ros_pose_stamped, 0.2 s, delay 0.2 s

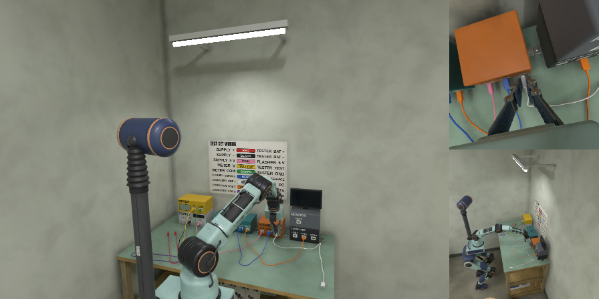R 747 -127 792, 38 0 -93, 0 -100 0, 12. Base. Camera -753 -421 1510, 92 37 -15, 37 -93 -3
pose: {position: {x: 0.7472, y: -0.1274, z: 0.7923}, orientation: {x: 0.981, y: 0.001, z: 0.194, w: 0.001}}
gripper: {position: 0.0119}
base: {forward: 0.0000, left: 0.0000, turn_left: 0.000}

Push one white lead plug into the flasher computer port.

pose: {position: {x: 0.7533, y: -0.1266, z: 0.7894}, orientation: {x: 0.982, y: 0.001, z: 0.191, w: 0.000}}
gripper: {position: 0.0002}
base: {forward: -0.0002, left: 0.0000, turn_left: 0.000}
